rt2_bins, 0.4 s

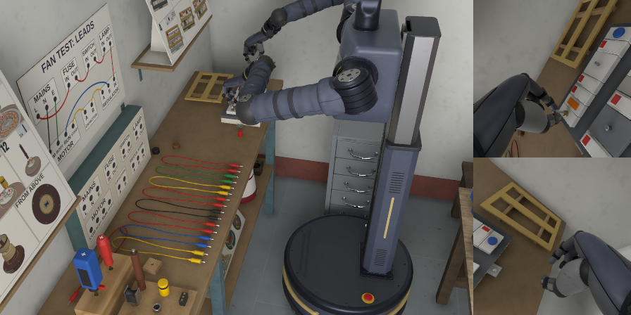R 464 -447 912, 1 0 -100, 100 -7 1, 12, tips 15 28 125, 15 66 125, 6 44 74, -10 40 66, -21 39 60. L 501 -162 880, 19 19 -96, -91 41 -9, 0, tips 15 -38 125, 16 -56 126, 6 -44 72, -9 -40 64, -22 -39 58. Base. Camera 137 1464 1947, 17 -76 -63, -98 -19 -3

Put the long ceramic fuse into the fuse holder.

0 128 128 128 128 128 128 223 128 128 128 128 128 128 128 128 128 128 128 128 128 128 128 128 128 125 128 128 128 255 128 128 128 128 128 128 128 128 128 128 128 128 128 128 128 128 128 128
